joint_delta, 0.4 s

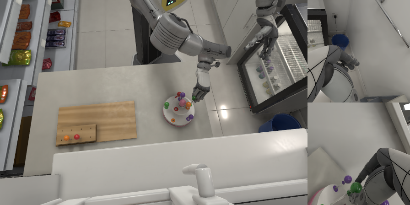R joints 101 45 -113 108 -128 102 -61, 611 -275 140, 14 -52 -85, 75 -51 43, 12, tips 15 29 134, 17 66 135, 7 49 68, -11 46 60. L joints 84 43 -50 100 -117 90 -39, 652 -10 340, 30 -69 -66, -60 -67 44, 104, tips 9 10 133, 25 -112 135, 6 -113 135, -11 -113 131. Torso joints 712. Base. Camera 727 -667 950, -27 24 -93, 63 78 2

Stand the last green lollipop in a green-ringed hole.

R482490495496483494515488t501516496i502486496m500500500r500500500 B500500500
